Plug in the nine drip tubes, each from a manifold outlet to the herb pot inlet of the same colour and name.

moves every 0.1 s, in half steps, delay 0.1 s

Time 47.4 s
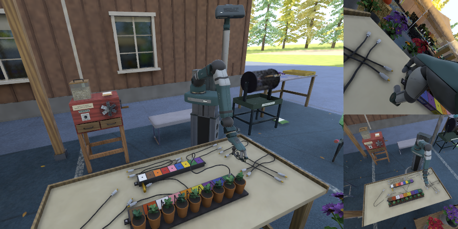C522 R593667460498599487531489406027t516518606i516576607m506543574e572538530

R502526502
R500508502
hold
hold
R515508492499502496500t501511500i501488500
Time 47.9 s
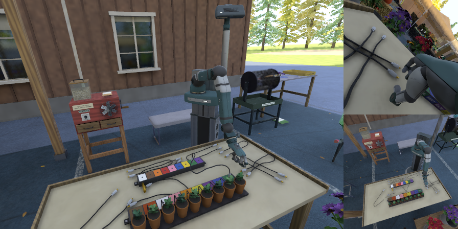C522 R594675461499599487531488406027t516518606i516576607m506543574e573545528

R528516484497504492500
R528522484497504492500t501510500i501488500
R520522489497502494500t501505500i501490500
R511524495i501495500
R504524501t500504500i500495500
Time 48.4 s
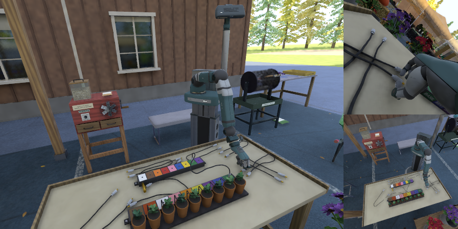C522 R600679458504599485528485405008t518529607i518561608m506543574e575551527

R500518500t500505500i500499500
R500514502t499497499i500497499
Rt500497499i501497500m500500497
R499512504
Rt500501499i500497501m500500497
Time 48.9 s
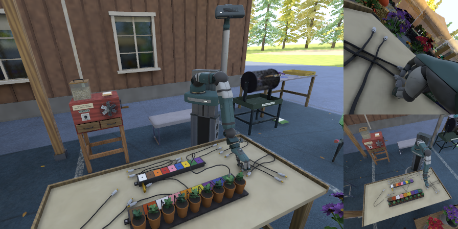C522 R600682457504599484528484405006t517530606i519557605m506543572e576554526

R497512506t500502499i500497501m500500497
R497512506501490510500t500503499i500497501m500500497
R497512508499478522500t500503499i500498501m500500497
R497510510495462536500t500500501i499499502m500500497
R496510512490450545500i500498501m500501498
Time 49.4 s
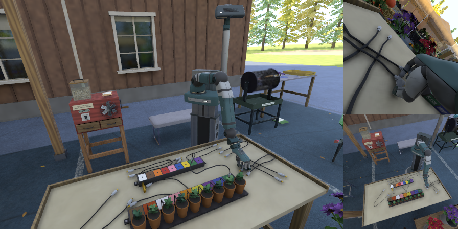C522 R600682457496599483539486409004t518532606i519557606m507543568e576554526

R496508512483444550500t500501499i501495499m500501498
R496504514475444549500t500503499i501494498
R494502515466446546500i501493498m500501498
R494502515458452543500t500504498i501493497
R494502513461462533500t500503498m500500498
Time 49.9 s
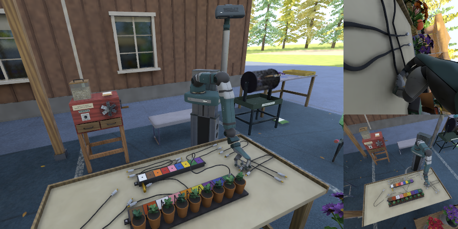C522 R598683459470584454580496440003t518532606i519556608m507545565e579555527

R496504512469474524500
R497504508480486513500
hold
hold
Rt499504497i502490494
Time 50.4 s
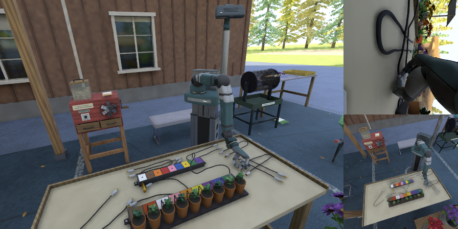C522 R597682460468568434589498454003t518533606i518557608m507544563e580559527

Rt500507496i503488492m500500501
R498502502i503487492m500500502
R498494502m500500503
R498482500t500508495i503486491
R504460499498498502500t499509495
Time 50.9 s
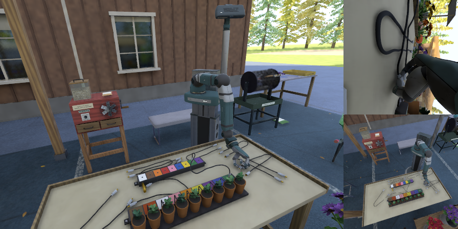C522 R597681460468568434589498454003t519533607i519556608m507544566e580558527

R510440499493494505500
R522416501485486510500t499510494i503485490
R532398500478482515500
R544382500469476520500
R553374499462472525500t499512493i503484489
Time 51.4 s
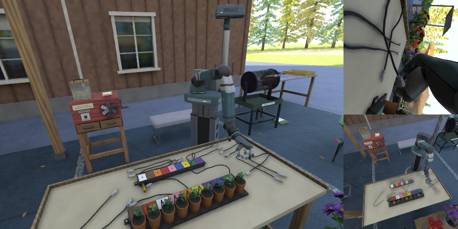C522 R603661460470557423593501464003t518533607i519556608m507544566e581544531

R559370498456472528500
R559370496454474528500t500513493i504483488m500500499
R557366496458478525500
R551362495463482521500t501513493i504482487
R543358494470486516500
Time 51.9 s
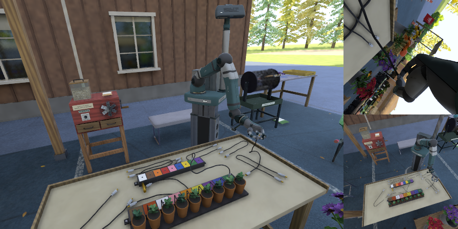C522 R618625458481518403598514484002t518533607i519556608m507544566e585527540

R535356495478490513500t501514492i505481486m500500499
R525350493487494506500
R517350494494496503500t501515491i505481485
R513348494
R513350494t501516491i505480484m500500499
